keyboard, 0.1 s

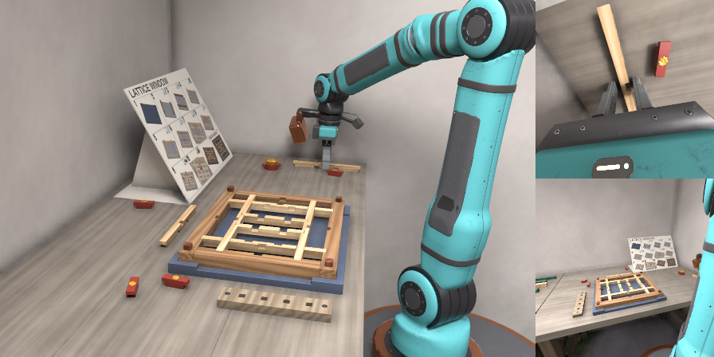R 189 450 1474, 0 100 0, -19 0 -98, 28. Camera 1264, 1 32 95, 100 -4 0

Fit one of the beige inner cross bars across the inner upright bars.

> x27
